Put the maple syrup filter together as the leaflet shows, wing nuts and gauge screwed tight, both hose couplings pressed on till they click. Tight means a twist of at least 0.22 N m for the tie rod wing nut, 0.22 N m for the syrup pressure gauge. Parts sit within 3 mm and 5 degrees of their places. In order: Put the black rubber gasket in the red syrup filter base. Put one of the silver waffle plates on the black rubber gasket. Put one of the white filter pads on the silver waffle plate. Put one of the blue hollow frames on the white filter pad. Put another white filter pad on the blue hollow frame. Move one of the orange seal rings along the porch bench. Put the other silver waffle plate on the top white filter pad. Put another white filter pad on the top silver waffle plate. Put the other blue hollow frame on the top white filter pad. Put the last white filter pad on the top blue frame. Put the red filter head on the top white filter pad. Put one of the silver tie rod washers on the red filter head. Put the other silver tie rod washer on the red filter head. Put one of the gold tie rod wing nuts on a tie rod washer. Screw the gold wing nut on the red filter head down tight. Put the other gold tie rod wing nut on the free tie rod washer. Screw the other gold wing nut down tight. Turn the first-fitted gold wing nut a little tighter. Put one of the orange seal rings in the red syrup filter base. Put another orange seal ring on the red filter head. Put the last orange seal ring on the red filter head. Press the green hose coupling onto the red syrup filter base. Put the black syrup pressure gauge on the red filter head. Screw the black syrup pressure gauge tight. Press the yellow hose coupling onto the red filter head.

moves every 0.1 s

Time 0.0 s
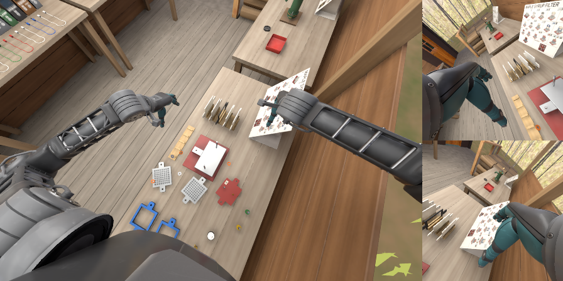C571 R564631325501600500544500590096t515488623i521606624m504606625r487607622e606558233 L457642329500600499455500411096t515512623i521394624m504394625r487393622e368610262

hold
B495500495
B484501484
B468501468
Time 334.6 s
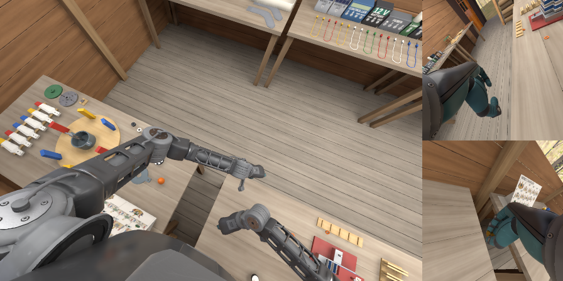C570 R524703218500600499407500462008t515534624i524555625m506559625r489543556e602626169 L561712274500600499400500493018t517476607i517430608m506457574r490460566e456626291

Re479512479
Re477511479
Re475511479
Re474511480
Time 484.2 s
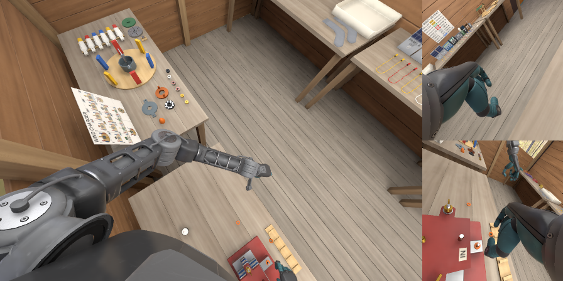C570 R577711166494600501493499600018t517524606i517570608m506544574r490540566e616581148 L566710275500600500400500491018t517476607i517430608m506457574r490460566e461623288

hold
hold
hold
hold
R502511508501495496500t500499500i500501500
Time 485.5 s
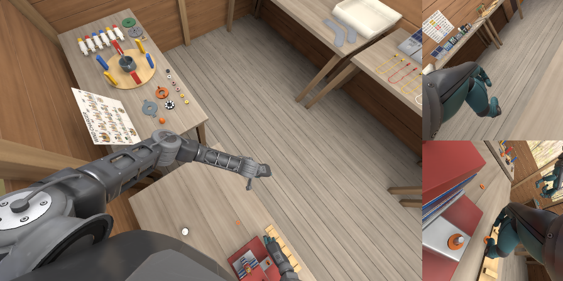C570 R584740187524596517447499585019t517523606i517571608m506544574r490540566e610608160 L566710275500600500400500491018t517476607i517430608m506457574r490460566e461623288

R501505503500497498500
hold
hold
R500500500
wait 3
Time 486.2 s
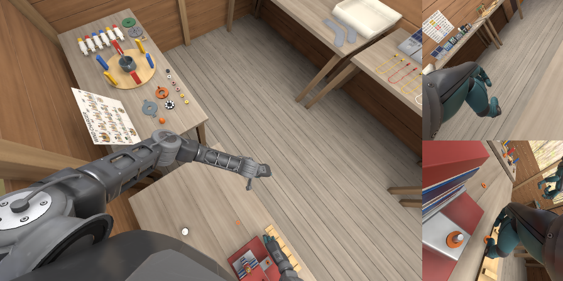C570 R584742188525595517445500583019t517523606i517571608m506544574r490540566e610609160 L566710275500600500400500491018t517476607i517430608m506457574r490460566e461623288

R504506501
R508511501
R508511502
R505509501
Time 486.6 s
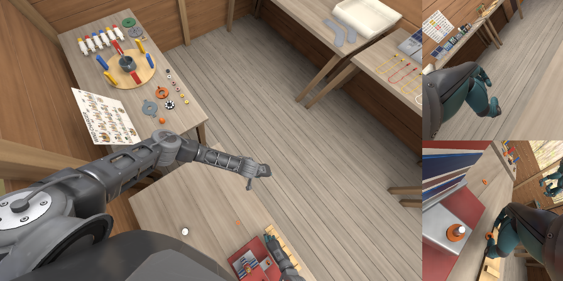C570 R586745189525595517445499583019t517523606i517571608m506544574r490540566e608611162 L566710275500600500400500491018t517476607i517430608m506457574r490460566e461623288

R504508501
R502507501
R501504501
R500502500
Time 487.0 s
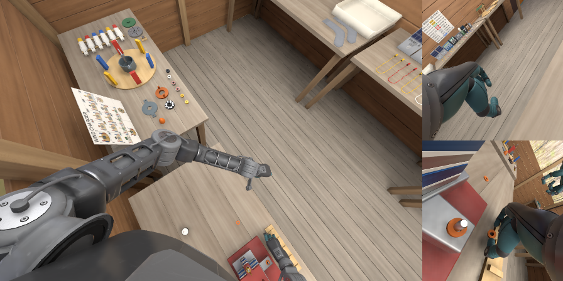C570 R587748189525595518445499583019t517523606i517571608m506544574r490540566e607614163 L566710275500600500400500491018t517476607i517430608m506457574r490460566e461623288

hold
hold
hold
R501501500
R501502500
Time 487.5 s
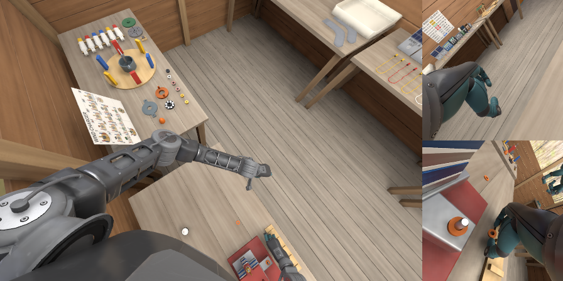C570 R588748189525595517445500583019t517523606i517571608m506544574r490540566e607614163 L566710275500600500400500491018t517476607i517430608m506457574r490460566e461623288

R501503500
R501504501
hold
hold
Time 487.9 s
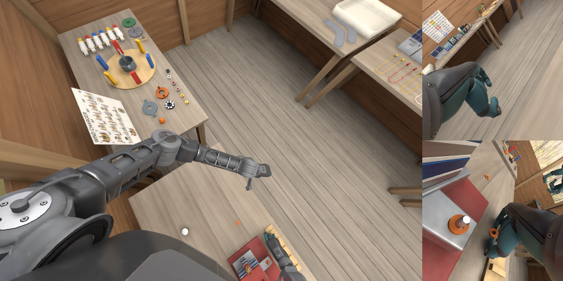C570 R588749189525595517445500583019t517523606i517571608m506544574r490540566e606615164 L566710275500600500400500491018t517476607i517430608m506457574r490460566e461623288

hold
Rt500505500i500495500
hold
Ri500495500
Ri501495500
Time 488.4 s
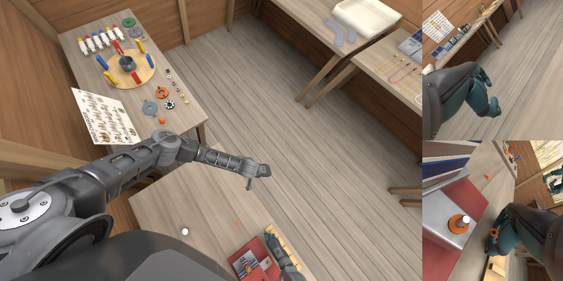C570 R588749189525595517445500583013t517527607i517566608m506544574r490540566e606615164 L566710275500600500400500491018t517476607i517430608m506457574r490460566e461623288

Ri500495500
Rt500502500i500495500
Rt500503500i500495500
Rt501504500i501495500
